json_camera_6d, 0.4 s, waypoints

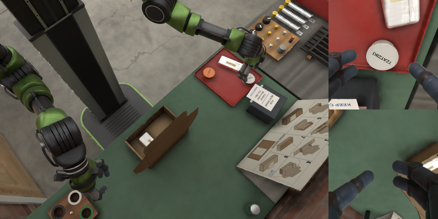R -186 218 720, 19 42 89, -15 -88 45, 24, tips 0 -21 145, 12 20 146, -12 20 146. L 380 -167 1052, 13 47 87, 72 -65 24, 68, tips 0 43 145, 12 -43 146, -12 -42 147. Base. Camera 989, -4 -38 -92
{"right": {"position": [-0.186, 0.218, 0.720], "rotation": [-0.970, 0.220, 0.102, -0.153, -0.880, 0.450], "gripper": 0.024, "thumb": [0.000, -0.021, 0.145], "index": [0.012, 0.020, 0.146], "middle": [-0.012, 0.020, 0.146]}, "left": {"position": [0.380, -0.167, 1.052], "rotation": [-0.684, -0.592, 0.425, 0.717, -0.654, 0.243], "gripper": 0.068, "thumb": [0.000, 0.043, 0.145], "index": [0.012, -0.043, 0.146], "middle": [-0.012, -0.042, 0.147]}, "base": [0.000, 0.000, 0.000]}

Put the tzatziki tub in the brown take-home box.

{"right": {"position": [-0.186, 0.219, 0.720], "rotation": [-0.970, 0.220, 0.102, -0.153, -0.880, 0.449], "gripper": 0.024, "thumb": [0.000, -0.021, 0.145], "index": [0.012, 0.020, 0.146], "middle": [-0.012, 0.020, 0.146]}, "left": {"position": [0.390, -0.145, 1.087], "rotation": [-0.683, -0.592, 0.427, 0.717, -0.654, 0.241], "gripper": 0.069, "thumb": [0.000, 0.043, 0.145], "index": [0.012, -0.042, 0.146], "middle": [-0.012, -0.042, 0.147]}, "base": [0.000, 0.000, 0.000]}
